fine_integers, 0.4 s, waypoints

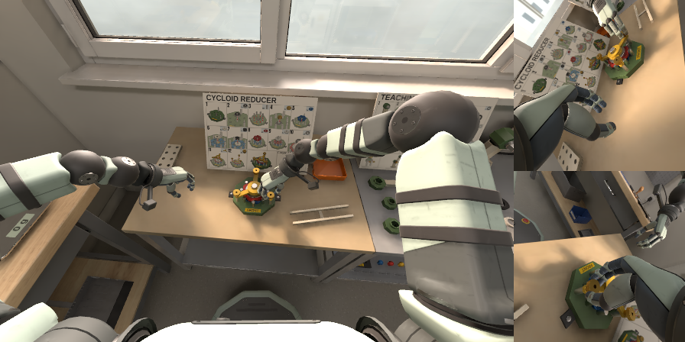R 471 -49 80, 0 0 -100, -23 97 0, 18, tips 12 23 104, 20 53 105, 5 54 105, -9 34 54. L 463 231 121, 0 0 -100, -70 71 0, 29, tips 13 -19 104, 20 -60 105, 5 -60 106, -8 -34 55. Base. Head 0 52. Camera 130 1 645, 62 -1 -79, -1 -100 0
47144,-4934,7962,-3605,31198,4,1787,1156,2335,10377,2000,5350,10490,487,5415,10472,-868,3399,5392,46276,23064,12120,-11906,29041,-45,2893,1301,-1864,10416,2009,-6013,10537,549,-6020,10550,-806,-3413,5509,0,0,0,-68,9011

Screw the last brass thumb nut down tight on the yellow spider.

47011,-4929,8002,3898,31178,50,127,1649,5340,9031,1789,3887,9910,433,4061,9828,-815,3361,5107,46247,23038,12151,-11902,29035,-39,2877,1348,-1804,10419,1982,-6076,10540,552,-6014,10554,-804,-3413,5518,-14,2,1,-71,9010
